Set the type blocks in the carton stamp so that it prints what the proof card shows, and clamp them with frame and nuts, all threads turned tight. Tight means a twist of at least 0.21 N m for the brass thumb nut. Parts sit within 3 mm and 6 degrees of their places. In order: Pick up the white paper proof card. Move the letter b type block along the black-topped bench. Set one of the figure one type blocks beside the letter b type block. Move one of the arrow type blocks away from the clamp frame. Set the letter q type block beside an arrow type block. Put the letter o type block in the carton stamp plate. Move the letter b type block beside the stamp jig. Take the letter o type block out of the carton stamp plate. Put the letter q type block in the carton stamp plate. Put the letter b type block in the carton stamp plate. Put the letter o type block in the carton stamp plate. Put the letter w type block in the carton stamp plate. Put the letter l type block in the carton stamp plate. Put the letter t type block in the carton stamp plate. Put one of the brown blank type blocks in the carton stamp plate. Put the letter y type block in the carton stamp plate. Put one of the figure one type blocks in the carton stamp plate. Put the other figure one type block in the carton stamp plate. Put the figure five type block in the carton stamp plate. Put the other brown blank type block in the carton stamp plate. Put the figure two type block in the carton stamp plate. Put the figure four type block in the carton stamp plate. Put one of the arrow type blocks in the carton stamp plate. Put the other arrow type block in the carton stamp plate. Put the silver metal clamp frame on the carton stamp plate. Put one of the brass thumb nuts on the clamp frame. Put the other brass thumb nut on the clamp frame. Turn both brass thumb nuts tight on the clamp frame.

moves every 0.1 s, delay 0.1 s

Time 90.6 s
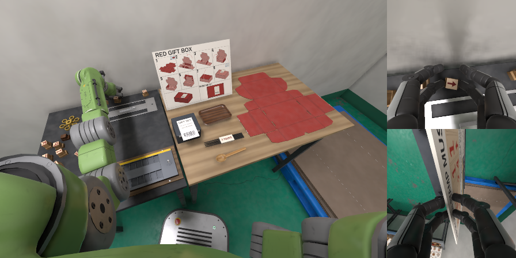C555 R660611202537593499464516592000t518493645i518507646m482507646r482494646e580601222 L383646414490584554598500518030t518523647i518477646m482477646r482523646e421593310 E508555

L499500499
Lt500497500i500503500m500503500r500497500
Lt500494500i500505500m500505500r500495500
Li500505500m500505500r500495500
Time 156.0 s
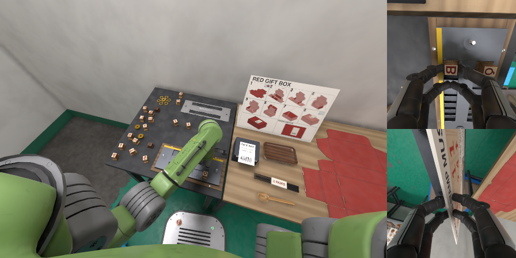C555 R660608193534593485501516599000t519493645i518507646m482507646r482494646e582599222 L512671322500600502471502404018t519516647i518482647m482492643r482504643e461613264 E508555

hold
hold
hold
hold
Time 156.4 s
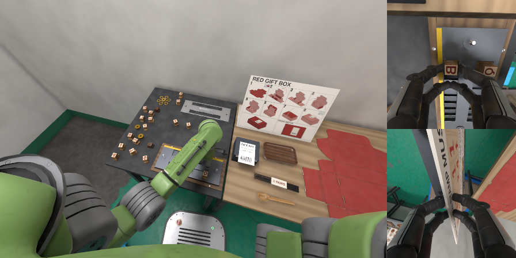C555 R660608193534593485501516599000t519493645i518507646m482507646r482494646e582599222 L512671322500600501471501404018t519516647i518482647m482492643r482504643e461613264 E508555

L498501500
hold
Le502510502
Re501498500 Le501510501
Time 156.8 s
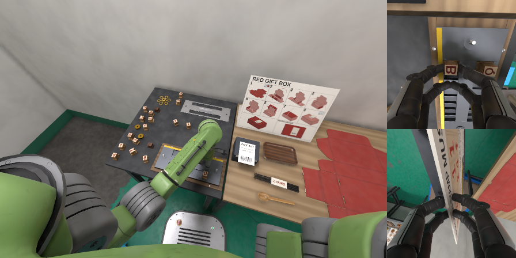C555 R660608193534593485501516599000t519493645i518507646m482507646r482494646e582599222 L512671322500600501471501404018t519516647i518482647m482492643r482504643e461614264 E508555

hold
L499501501t500491497i500515495m500505498r500495498
Lt500497499i500505499m500502499r500498499
Lt500501500i500499500m500499500r500501500
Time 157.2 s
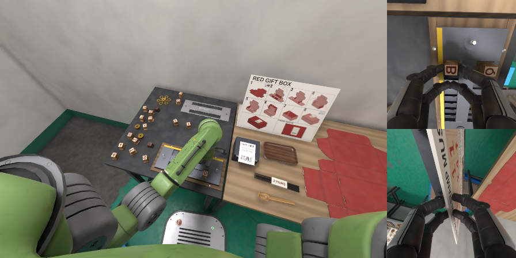C555 R660607193534593485501516599000t519493645i518507646m482507646r482494646e582598222 L512670323500600501471502404019t519517647i518482647m482492643r482504643e461615264 E508555

Lt500501500i500498500m500499500
Lt500501500i500498500m500498500r500502500
Lt500502500i500498500m500498500r500503500
Lt500505500i500495500m500493501r500508501
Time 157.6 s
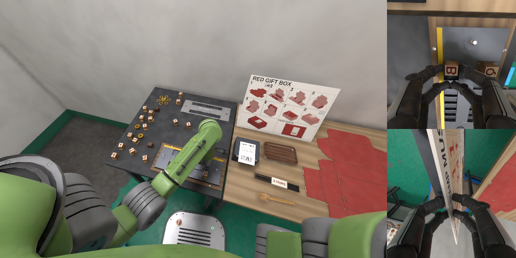C555 R660607193534593485501516599000t519493645i518507646m482507646r482494646e582598222 L512670323500600501471501404024t519519647i518479647m482490644r482506644e461615264 E508555

Lt500511499i500491499m500486502r500518502
Lt500508499i500493499m500485502r500518502
Lm500488502r500514502
Li500499500r500508501
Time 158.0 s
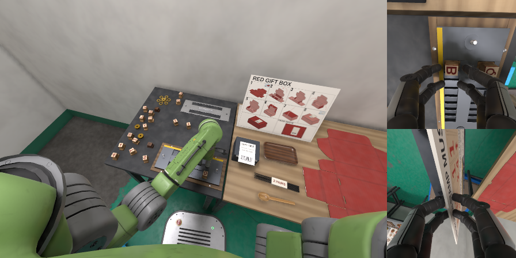C555 R660607193534593485501516599000t519493645i518507646m482507646r482494646e582598222 L512670323500600502471501404040t519528647i518472647m482477646r482522646e461615264 E508555

hold
L498498499m500498500
Rt499523486i501464475m501465477r501537472 L498491499
L498483503m500499500
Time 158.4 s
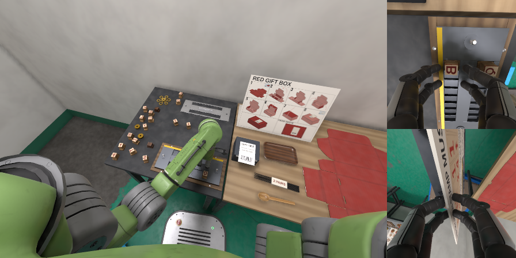C555 R660607193534593485501516599000t519493645i518507646m482507646r482494646e582598222 L512669322500600502471501404040t519528646i518472647m482472646r482527646e461614264 E508555

L495482519500502500500
L489486537499504500500
L485494552499505500500
L484502558500505500500
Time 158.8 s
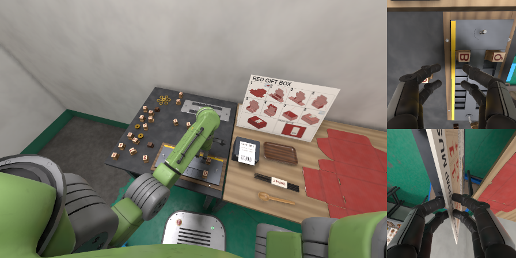C555 R660607193534593485501516599000t518493645i518507646m482507646r482494646e582598222 L508663337500600500466500406040t519528646i518472647m482472646r482527646e465611274 E508555

L486508548500505500500
L490510532
L495507515
hold
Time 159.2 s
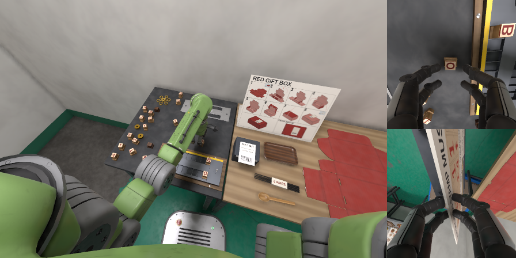C555 R660607192534593485501516599000t518493645i518507646m482507646r482494646e582598221 L504667352500600499462499408040t519528646i518472647m482472646r482527646e467610285 E508555

hold
hold
L499500499500501500500
hold
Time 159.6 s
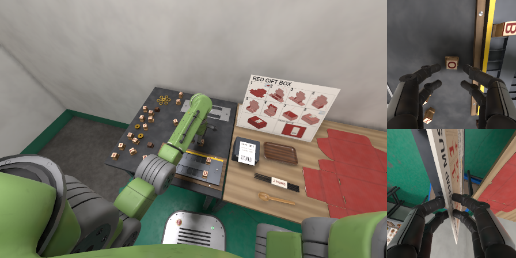C555 R660607193534593485501516599000t518493645i518507646m482507646r482494646e582598222 L505667352500600500461500408040t519528646i518472647m482472646r482527646e467610285 E508555

hold
hold
hold
hold
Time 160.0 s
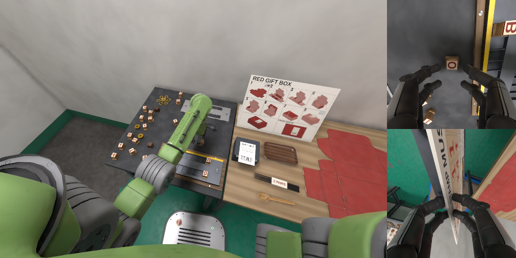C555 R660607192534593485501516599000t518493645i518507646m482507646r482494646e582598222 L505667352500600500461500408040t519528646i518472647m482472646r482527646e467610285 E508555

hold
L498499499
hold
hold
hold
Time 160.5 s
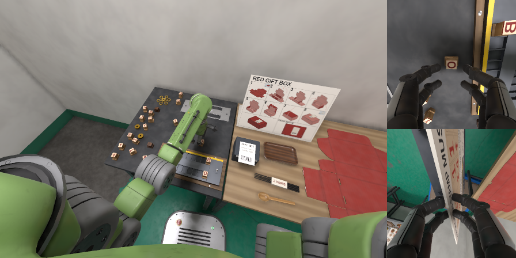C555 R660607193534593485501516599000t518493645i518507646m482507646r482494646e582598222 L504667352500600500461500408040t519528646i518472647m482472646r482527646e467610285 E508555

L499507499t500496500i500504500m500504500r500497500
L499514499t500496499i500506498m500505499r500495499
L499514499t500499500i500502500m500502500r500499500
L499510500t500498500i500504500m500503500r500497500
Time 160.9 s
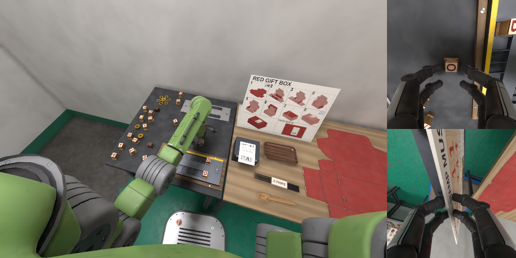C555 R660607193534593485501516599000t518493645i518507646m482507646r482494646e582598222 L504671352499600500461499408033t519525646i518476646m482475646r482525646e467612285 E508555

L499505500t500493499i500510498m500510498r500490498
Lt500499500i500501500m500501500r500499500
hold
L498500499t500503501
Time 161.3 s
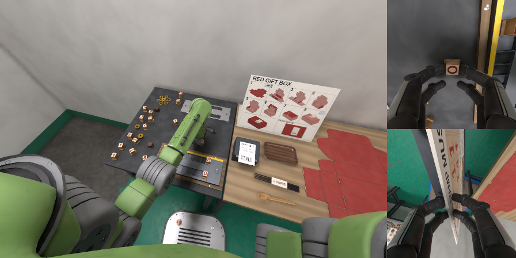C555 R660607192534593485501516599000t518493645i518507646m482507646r482494646e582598222 L504673352500600500461500408028t519523646i518479646m482479646r482521646e467613285 E508555

Lt500498501i500501501m500501501r500499501
Lt500492501i500509501m500508501r500492501
L499499499t500499500i500502500m500501500r500499500
Lt500494498i500509497m500509497r500491497
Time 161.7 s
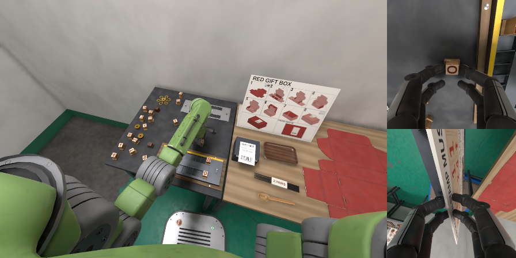C555 R660607193534593485501516599000t518493645i518507646m482507646r482494646e582598222 L504673352500600500461500408022t519519647i518481647m482481647r482519647e467613284 E508555

Lt500499500i500501500m500504500r500497500
Lt499500500
Lt500501500i500499500m500502501r500498501
Lt500496499i500505498m500502499r500498499
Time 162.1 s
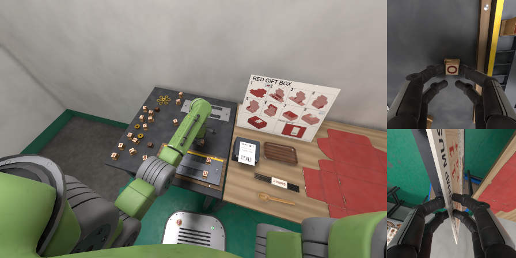C555 R660607193534593485501516599000t518493645i518507646m482507646r482494646e582598222 L504673352500600500461500408023t518520647i518481647m482486647r482515647e467613284 E508555

Lt500490497i500513495m500510496r500490496
Lt500485494i500520492m500517492r500484492
L499498500t500486495i500521492m500516493r500484493
L499490499t500486494
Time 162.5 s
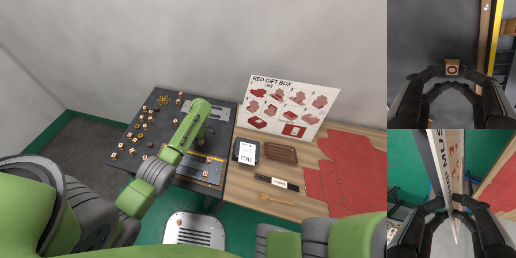C555 R660607193534593485501516599000t518493645i518507646m482507646r482494646e582598222 L504673352500600500461500408018t518518646i518483646m482495643r482506642e467613284 E508555

L498480498501499499500t500486495i500521492
L498469492501499497500e495493492
L497465483501498494500r500491496e491494485
L496476472501497490500e483502471
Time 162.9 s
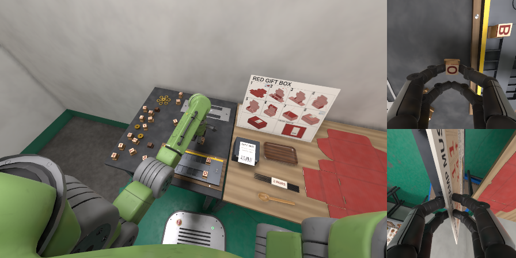C555 R660608192534593485501516599000t518493645i518507646m482507646r482494646e582598221 L504662348504600502463503407018t518518646i518483646m482495643r482506643e465611280 E508555

L495491462502497487500
L494500457502496485500
L495502458501496485500
L495504464501497487500
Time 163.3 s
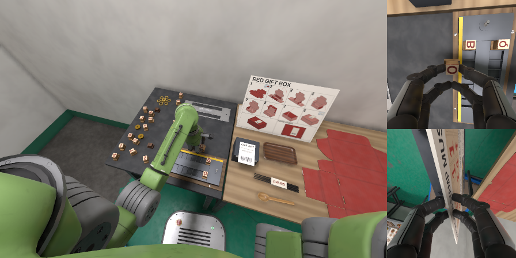C555 R660608193534593485501516599000t518493645i518507646m482507646r482494646e582599222 L503660334522597506469513406018t518518646i518483646m482495643r482506643e457615266 E508555

L497507473501497490500
L499517484500498494500
L501525495
L501518499
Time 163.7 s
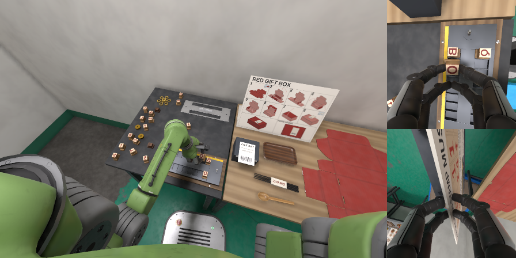C555 R660608193534593485501516599000t518493645i518507646m482507646r482494646e582599222 L503665324534594508474518405018t518518646i518483646m482495643r482506643e449619251 E508555

L500506500
hold
hold
hold
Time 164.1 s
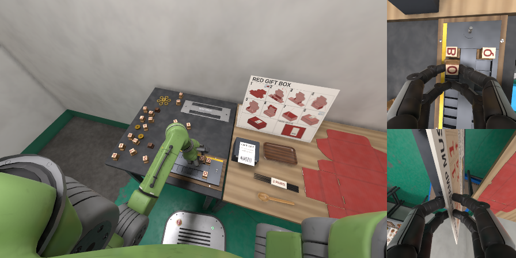C555 R660608193534593485501516599000t518493645i518507646m482507646r482494646e582599222 L503668324534594508474517405018t518518646i518483646m482495643r482506643e449620251 E508555

L499503500499500499500
L500506501
L499506500499500500500
L497504498
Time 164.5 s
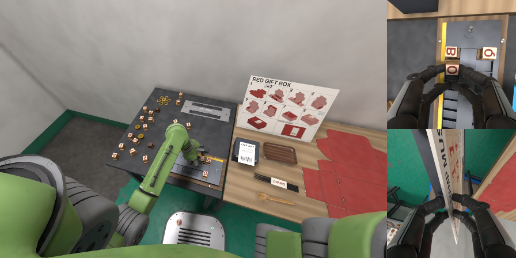C555 R660608193534593485501516599000t518493645i518507646m482507646r482494646e582599222 L504670324534594506474516405018t518518646i518483646m482495643r482506643e449621251 E508555

L498502498501500505500
L500500498502499511500
L503500499498500516500
L504501501494500518500
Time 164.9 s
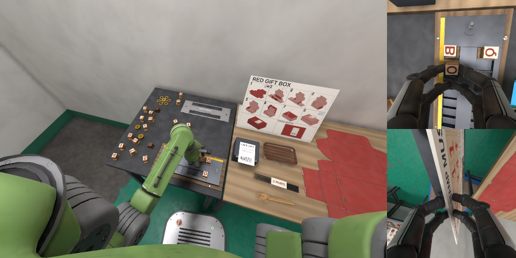C555 R660608193534593485501516599000t518493645i518507646m482507646r482494646e582599222 L504670324521598507472513405018t518517646i518483647m482495643r482506643e451619254 E508555

L504502502493500517500
L503503502494500514500
L502501501497500508500
L501500500499500503500
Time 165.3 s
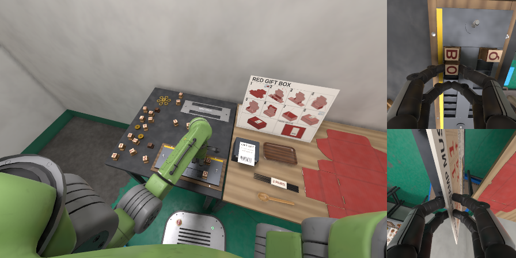C555 R660608193534593485501516599000t518493645i518507646m482507646r482494646e582599222 L505671324501600499472500404018t518517646i518483647m482495643r482506643e457616262 E508555

L500500500
hold
hold
hold
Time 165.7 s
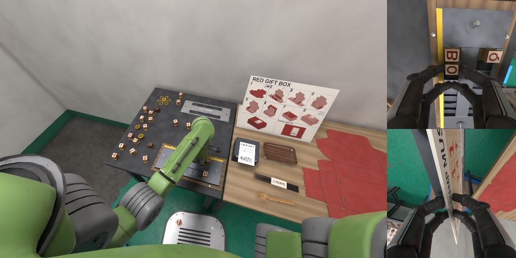C555 R660608193534593485501516599000t518493645i518507646m482507646r482494646e582599222 L506671325500600499472499404018t518517646i518483647m482495643r482506643e459616264 E508555

Lt500493498i500511496m500505498r500495498
Lt500499500i500501500m500501500r500499500
Lt500501500i500499500m500499500r500501500
Lt500501500i500498500m500498500r500502500
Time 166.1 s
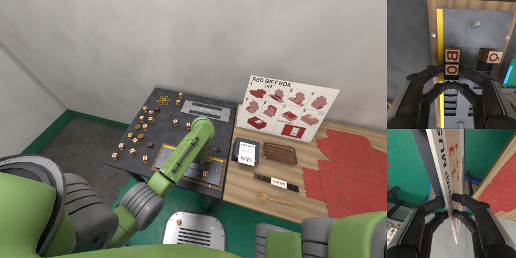C555 R660608193534593485501516599000t518493645i518507646m482507646r482494646e582599222 L506671325500600499472499404021t518519647i518482647m482494643r482507643e459615264 E508555

Lt500502500i500498500m500498500r500502500
Lt500503500i500498500m500497500r500503500
Lt500509500i500492500m500486502r500513502
Li500492500m500483503r500516503
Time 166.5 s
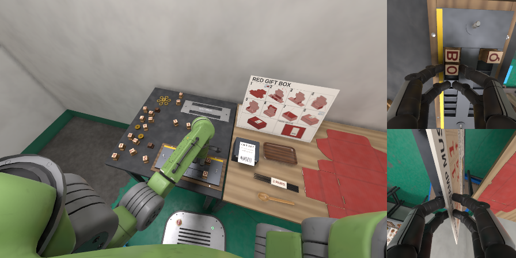C555 R660608193534593485501516599000t518493645i518507646m482507646r482494646e582599222 L506671325500600499472499404026t518521647i518480647m482491643r482510643e459616264 E508555

Lm500484503r500515503
Lr500510502
Lm500495501
Lm500497500
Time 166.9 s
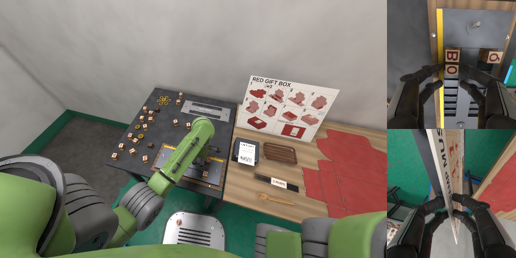C555 R660608193534593485501516599000t518493645i518507646m482507646r482494646e582599222 L506671325500600499472499404040t518528647i518472647m482474647r482526647e459616264 E508555

L499495499
L499486499r500501500
L490482503
L476483510e496499502
